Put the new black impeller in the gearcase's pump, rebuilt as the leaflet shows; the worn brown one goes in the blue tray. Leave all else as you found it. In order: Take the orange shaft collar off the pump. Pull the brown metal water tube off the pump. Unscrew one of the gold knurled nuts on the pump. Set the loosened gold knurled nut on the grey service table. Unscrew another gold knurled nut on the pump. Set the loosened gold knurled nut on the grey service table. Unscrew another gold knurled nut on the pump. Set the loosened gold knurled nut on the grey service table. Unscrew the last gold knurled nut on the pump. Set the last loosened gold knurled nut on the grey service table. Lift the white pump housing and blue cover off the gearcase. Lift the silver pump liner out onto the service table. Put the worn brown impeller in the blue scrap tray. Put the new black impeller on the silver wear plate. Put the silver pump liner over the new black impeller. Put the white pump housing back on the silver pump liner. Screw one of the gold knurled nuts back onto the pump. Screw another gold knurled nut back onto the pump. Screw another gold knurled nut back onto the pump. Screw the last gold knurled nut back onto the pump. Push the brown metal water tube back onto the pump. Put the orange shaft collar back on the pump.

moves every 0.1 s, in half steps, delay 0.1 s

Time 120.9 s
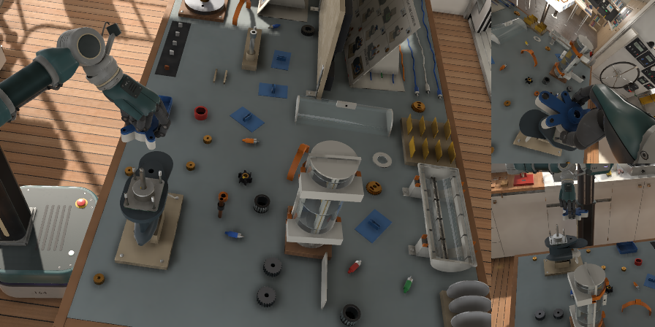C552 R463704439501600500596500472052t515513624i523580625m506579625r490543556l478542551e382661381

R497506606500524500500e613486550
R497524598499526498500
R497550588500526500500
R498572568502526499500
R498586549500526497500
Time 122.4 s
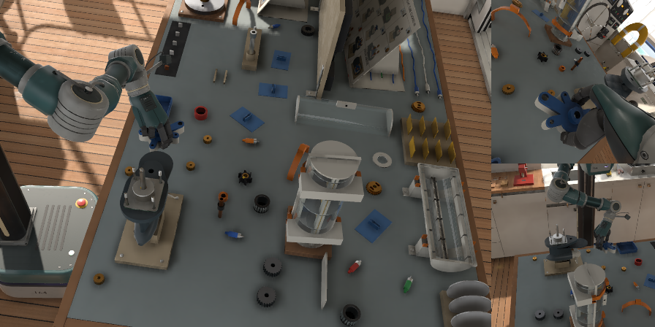C552 R462766482502600500556499417052t514512624i523579625m506579625r490543556l478542551e432685427

R498572513
R498550504
R498530501
R498520501
R498510501
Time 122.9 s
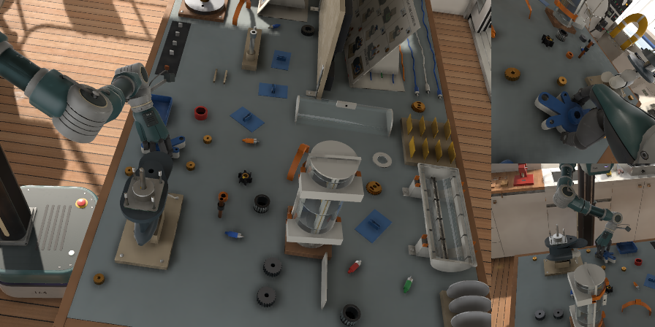C552 R462781484502600500553499415052t514512624i523579625m506579625r490543556l478542551e431695435

hold
Rt504533492i499483497
hold
Rt503526495i499487498m500488497
Rt501509499i499496499m500496499
Rt500499500i499500500m500501500
Rt500499500i499501500m500501500
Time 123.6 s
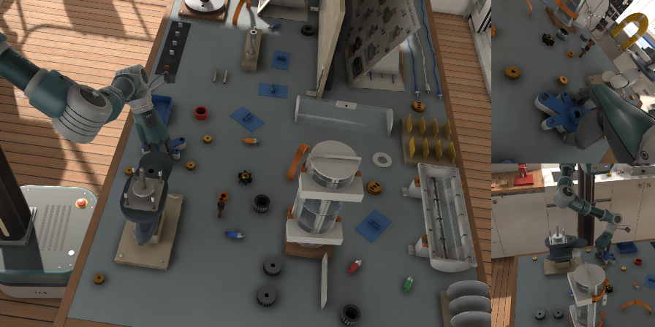C552 R462782484502600500553499415053t514512624i524580625m506579625r490543556l478542551e431696435

Rt500498500i500501500m500501500
Rt500498500i500502500m500502500
Rt500494500i500505500m500505500r500499501l500499501
Rt500496500i500506500m500506500r500500503l500500503
Rt501498500i500503500m500504500r500499504l501498505
Rt501501500m500501500r500498507l500499503
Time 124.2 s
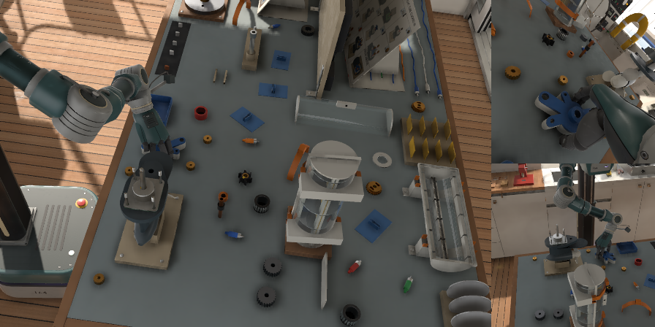C552 R462782484502600500553499415065t514506624i523586625m506585625r490543557l478541552e431696435

Rl501498504
Rr500500503
R498494501t500501500r500500502l501499503
R498472501r500500502
R498446501l500500502
